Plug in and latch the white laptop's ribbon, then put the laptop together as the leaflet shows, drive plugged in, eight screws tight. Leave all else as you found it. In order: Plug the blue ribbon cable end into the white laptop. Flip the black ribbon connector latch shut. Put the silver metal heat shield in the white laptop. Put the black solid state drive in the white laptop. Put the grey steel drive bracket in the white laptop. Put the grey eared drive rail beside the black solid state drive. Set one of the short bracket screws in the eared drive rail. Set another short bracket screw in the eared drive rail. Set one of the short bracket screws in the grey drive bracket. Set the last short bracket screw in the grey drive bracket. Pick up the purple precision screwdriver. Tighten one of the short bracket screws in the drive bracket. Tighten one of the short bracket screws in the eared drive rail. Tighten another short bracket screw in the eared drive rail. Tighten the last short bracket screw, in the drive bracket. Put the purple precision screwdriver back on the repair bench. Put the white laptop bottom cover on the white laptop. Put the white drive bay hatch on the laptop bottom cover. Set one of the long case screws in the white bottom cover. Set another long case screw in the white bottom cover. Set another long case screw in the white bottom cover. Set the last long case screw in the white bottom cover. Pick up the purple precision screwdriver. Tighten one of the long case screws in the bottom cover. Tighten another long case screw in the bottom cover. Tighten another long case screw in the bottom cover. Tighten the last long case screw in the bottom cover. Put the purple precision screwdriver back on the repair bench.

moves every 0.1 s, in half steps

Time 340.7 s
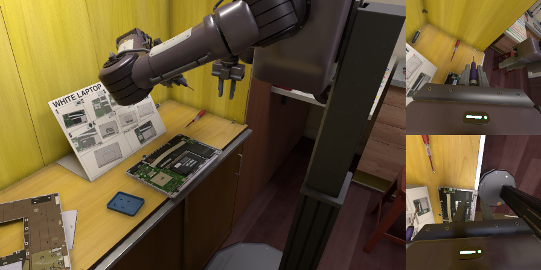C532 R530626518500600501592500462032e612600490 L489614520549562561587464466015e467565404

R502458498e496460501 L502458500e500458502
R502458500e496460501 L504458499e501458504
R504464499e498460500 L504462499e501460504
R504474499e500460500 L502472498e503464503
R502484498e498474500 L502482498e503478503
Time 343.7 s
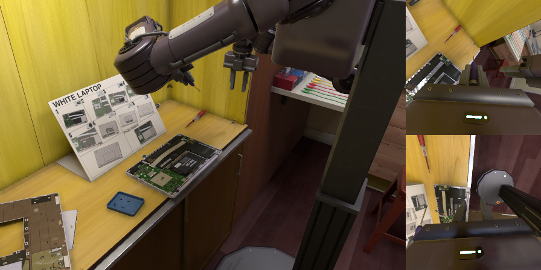C532 R540616512500600501592500462032e622588484 L496609510545569557584445500015e477555398

L484550473442434465500
L484548475442430467500
L489544476444426469500
L491542475447422472500
L491540475449422474500
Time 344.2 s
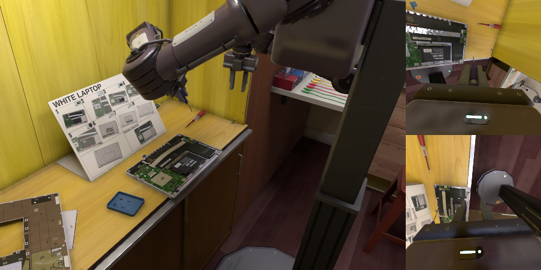C532 R540616512500600501592500462032e622588484 L492624503533585542531448580015e480559401

L488540474452418477500
L487538476453416481500
L489538476455414483500
L489538476458412486500
L489540476463412489500e510508520
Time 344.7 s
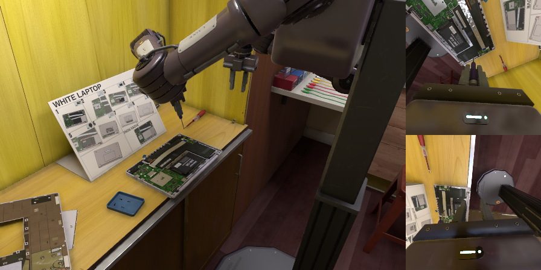C532 R540616513500600501592500462032e622588484 L488635496520594526452487587015e484563406

L489540476465410491500e507502521
L486540472466408495500e510506520
L486542472469408498500
L486546472472410504500
L486546474475412505500
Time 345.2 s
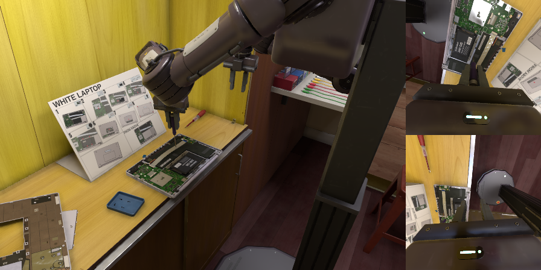C532 R540616512500600501592500462032e622587484 L483647489507599509402505521015e488566410

L489544476481424506500
L492540479485438507500
L495534487491456506500
L498524492495474505500
L501512496
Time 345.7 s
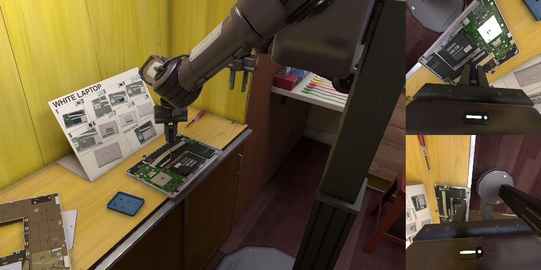C532 R540616513500600501592500462032e622587484 L481657486500600500403500476015e493570413

L502502500500498500500
hold
hold
L502498498
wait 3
L503492497
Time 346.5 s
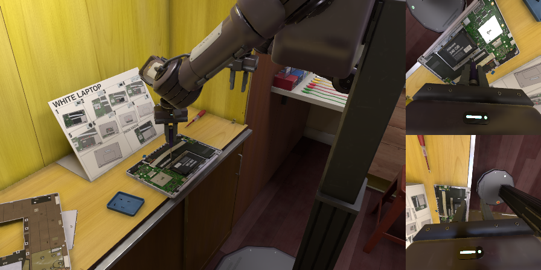C532 R540616513500600501592500462032e622587484 L481657486500600500403500476015e493570414

L505486495
L505494495
L503504495
L503506497
hold
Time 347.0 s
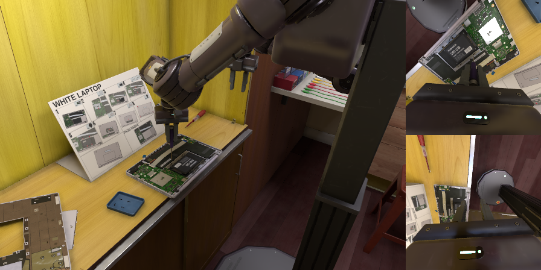C532 R540616512500600501592500462032e622587484 L482656485500600500403500476015e493570413

hold
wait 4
L501502494
L502506489
L503506493
L502506498
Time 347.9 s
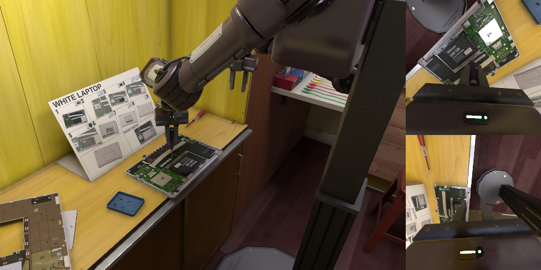C532 R540616512500600501592500462032e622587484 L482658484500600500403500476015e493571412

L502506500
L500506502
hold
L502502500
hold
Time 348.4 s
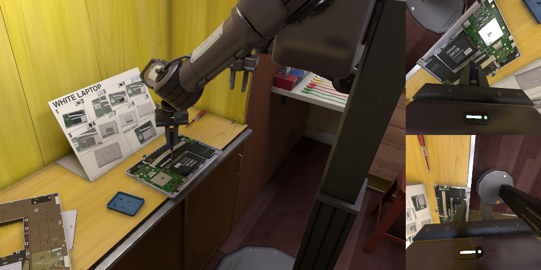C532 R540616512500600501592500462032e622587484 L482659484500600499403500476015e493571413

hold
L502498498
L502496498
hold
hold
L502500498
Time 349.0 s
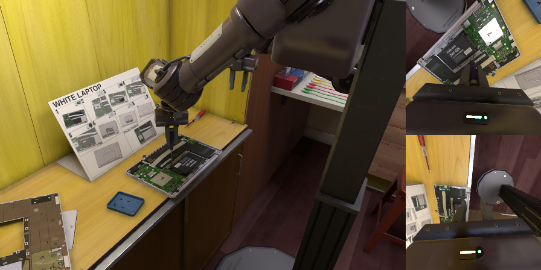C532 R540616513500600501592500462032e622587484 L482658484500600500403500476015e493571412

L502504498
L502504500
hold
hold
hold
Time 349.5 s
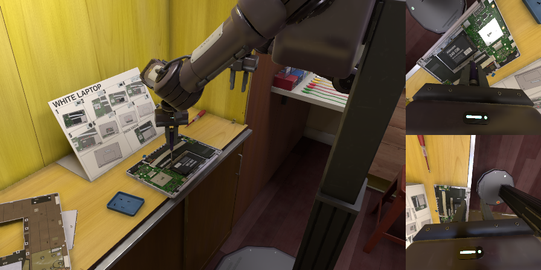C532 R540616512500600501592500462032e622587484 L482659484500600499403500476015e493571413

hold
L502504498502542500500
L503504497502584500500
L503504497500600500500
L503504497500602500500
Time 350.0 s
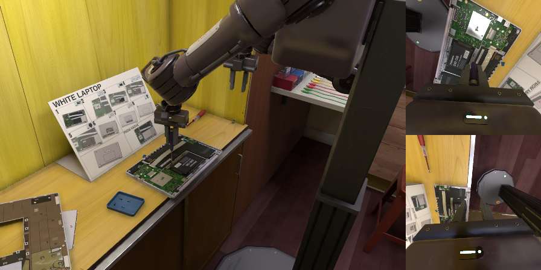C532 R540616512500600501592500462032e622587484 L482659484500600500406500534015e490568413

L503504497500604500500
L503504497502604500500
L503504497502602500500
L503504497500602500500
L503504497500604500500
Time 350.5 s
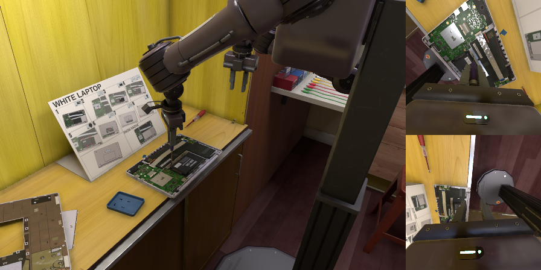C532 R540616512500600501592500462032e622587484 L482659484500600500474500597015e485561415

L502504498500604500500
L501504496500602500500
L501504496500602500500
L501504496500604500500e485470517
L502504498500604500500
